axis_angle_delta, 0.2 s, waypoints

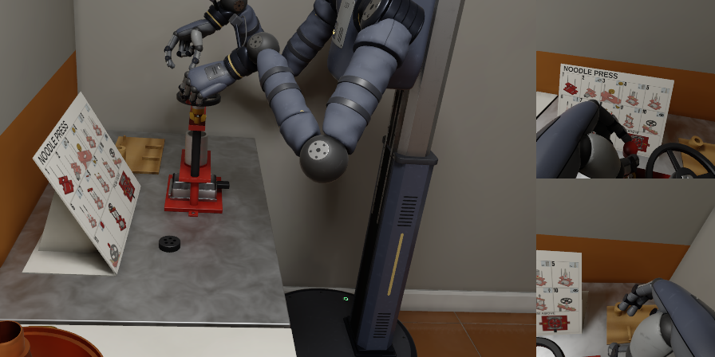R 509 -142 327, 16 41 -90, 91 -40 -3, 45, tips 15 16 125, 24 77 125, 6 77 125, -10 40 66, -22 39 59. L 478 77 308, 29 -56 -78, -89 -46 0, 8, tips 15 -29 124, 15 -61 125, 7 -45 63, -10 -43 56, -22 -42 51. Base. Camera 456 1421 738, -12 -90 -42, -99 9 9

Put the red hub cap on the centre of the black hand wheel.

right position: 0.0 0.0 0.0; gripper: 4.6; thumb: 0.0 0.0 -0.1; index: 0.0 0.0 0.0; middle: -0.1 0.0 0.0; ring: 0.0 0.0 -0.1; little: 0.0 0.0 0.0
left position: -1.1 -4.0 1.3; rotation: -0.07 -0.04 -1.00 3.7; gripper: 0.0; thumb: 0.1 -1.6 -0.5; index: 0.2 1.5 -0.5; middle: 0.0 0.1 0.0; ring: 0.0 0.0 0.0; little: 0.0 0.0 0.0
base: 0.0 0.0 0.0
